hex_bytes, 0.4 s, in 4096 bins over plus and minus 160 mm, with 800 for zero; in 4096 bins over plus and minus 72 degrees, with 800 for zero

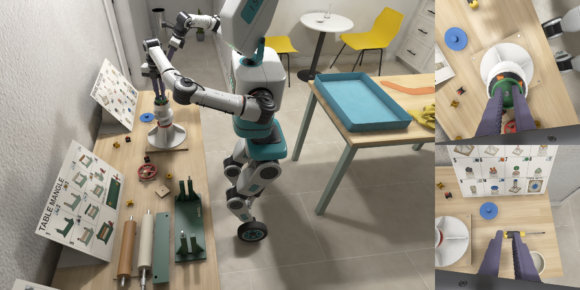R -273 681 1361, -44 90 4, 9 0 100, 19. L -276 734 1104, 1 100 0, 98 -1 -18, 17. Base. Camera 1791, 1 69 72, 100 -1 0

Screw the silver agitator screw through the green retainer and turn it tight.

800800800800800800DA98018007FB80380124DDCF800800800
